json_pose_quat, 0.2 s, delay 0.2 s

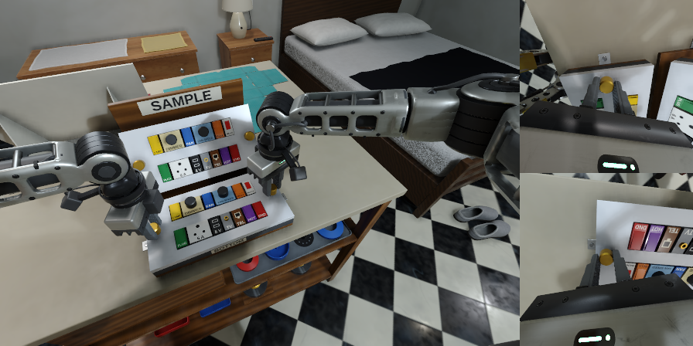R 459 -89 63, 0 0 -100, -55 84 0, 24. L 387 181 60, -1 -1 -100, 99 -10 -1, 24. Base. Head -8 48. Camera 118 -11 506, 66 -9 -75, -14 -99 0
{"right": {"position": [0.459, -0.089, 0.063], "rotation": [0.002, -0.285, 0.958, 0.000], "gripper": 0.024}, "left": {"position": [0.387, 0.181, 0.060], "rotation": [0.000, -0.742, -0.670, 0.004], "gripper": 0.024}, "base": [0.000, 0.000, 0.000], "head": [-0.140, 0.844]}

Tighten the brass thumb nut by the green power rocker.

{"right": {"position": [0.458, -0.088, 0.062], "rotation": [-0.002, 0.100, 0.995, 0.000], "gripper": 0.000}, "left": {"position": [0.388, 0.180, 0.059], "rotation": [0.001, -0.941, -0.338, 0.003], "gripper": 0.000}}
